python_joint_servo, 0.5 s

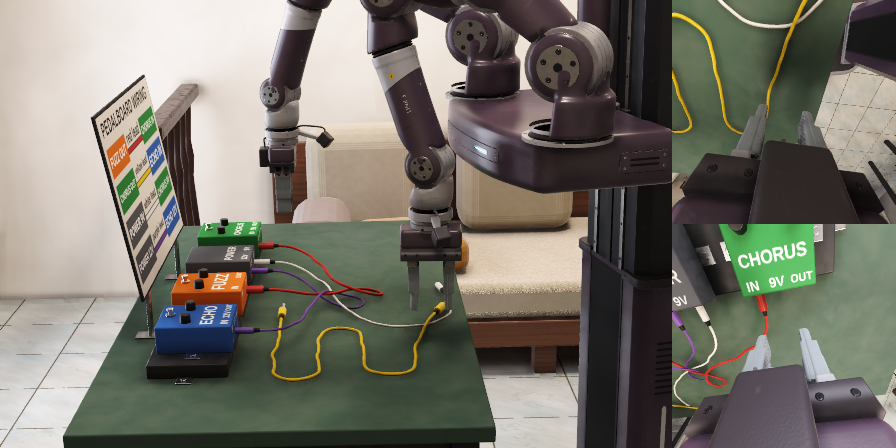R joints 40 55 14 91 0 20 -28, 381 -462 121, 1 0 -100, -21 -98 0, 40. L joints -39 43 40 117 2 -19 -68, 228 54 83, 0 1 -100, -96 27 0, 42. Torso joints 847. Base. Camera 686 1648 703, -18 -94 -28, -98 20 -3
right.servo_j([0.705, 0.951, 0.248, 1.583, 0.004, 0.349, -0.496])
right.gripper.move(0.040)
left.servo_j([-0.682, 0.742, 0.695, 2.037, 0.029, -0.330, -1.194])
left.gripper.move(0.042)
torso.move(0.847)
base.move(0.000, 0.000, 0.000)

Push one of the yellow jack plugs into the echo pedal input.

right.servo_j([0.706, 0.952, 0.247, 1.582, 0.006, 0.351, -0.498])
left.servo_j([-0.698, 0.755, 0.685, 2.015, -0.004, -0.310, -1.171])
left.gripper.move(0.039)
